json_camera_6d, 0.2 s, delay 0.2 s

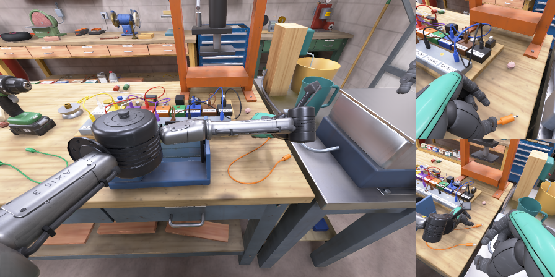R 346 -78 269, -46 72 52, -18 -65 74, 10, tips 15 29 124, 15 64 126, 6 44 75, -10 40 66, -21 39 60. L 201 -30 560, 42 28 87, 76 42 -50, 10, tips 15 -29 124, 15 -65 126, 7 -43 74, -10 -40 66, -22 -39 59. Base. Head 7 34. Camera 406, -1 -75 -66
{"right": {"position": [0.346, -0.078, 0.269], "rotation": [-0.870, -0.245, -0.428, -0.180, -0.651, 0.738], "gripper": 0.010, "thumb": [0.015, 0.029, 0.124], "index": [0.015, 0.064, 0.126], "middle": [0.006, 0.044, 0.075], "ring": [-0.010, 0.040, 0.066], "little": [-0.021, 0.039, 0.060]}, "left": {"position": [0.201, -0.030, 0.560], "rotation": [0.501, -0.865, 0.037, 0.759, 0.418, -0.499], "gripper": 0.010, "thumb": [0.015, -0.029, 0.124], "index": [0.015, -0.065, 0.126], "middle": [0.007, -0.043, 0.074], "ring": [-0.010, -0.040, 0.066], "little": [-0.022, -0.039, 0.059]}, "base": [0.000, 0.000, 0.000], "head": [0.118, 0.599]}

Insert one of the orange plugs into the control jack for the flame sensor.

{"right": {"position": [0.347, -0.078, 0.269], "rotation": [-0.870, -0.245, -0.428, -0.180, -0.651, 0.738], "gripper": 0.010, "thumb": [0.015, 0.029, 0.124], "index": [0.015, 0.065, 0.126], "middle": [0.006, 0.044, 0.075], "ring": [-0.010, 0.040, 0.066], "little": [-0.021, 0.039, 0.060]}, "left": {"position": [0.229, -0.017, 0.602], "rotation": [0.499, -0.866, 0.037, 0.776, 0.428, -0.464], "gripper": 0.010, "thumb": [0.015, -0.029, 0.124], "index": [0.015, -0.064, 0.126], "middle": [0.007, -0.043, 0.074], "ring": [-0.010, -0.041, 0.065], "little": [-0.021, -0.039, 0.059]}, "base": [0.000, 0.000, 0.000], "head": [0.116, 0.599]}
